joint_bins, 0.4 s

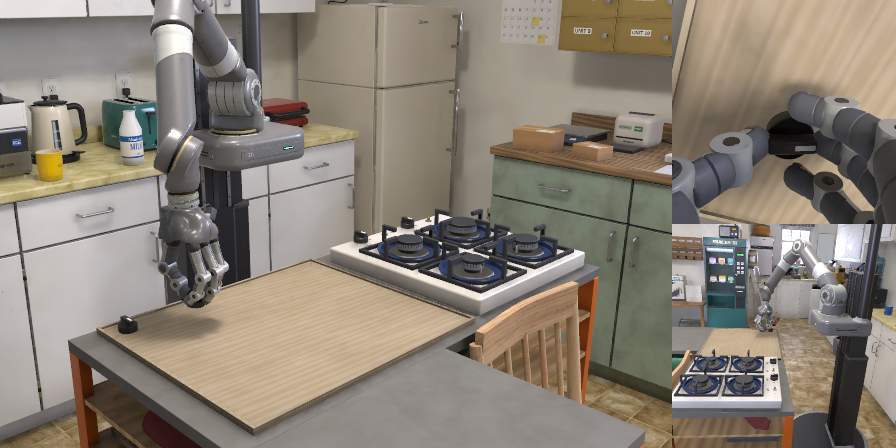R joints 61 45 16 102 -25 39 -67, 443 -407 77, 6 1 -100, 94 34 6, 30, tips 0 -22 175, 30 11 175, 0 31 179, -30 11 175. Torso joints 869. Base. Camera 1625 -1164 645, -68 67 -30, 70 71 0

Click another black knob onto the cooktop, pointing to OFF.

113 93 130 172 139 115 158 25 128 128 128 128 128 128 128 128 128 128 128 128 128 128 128 128
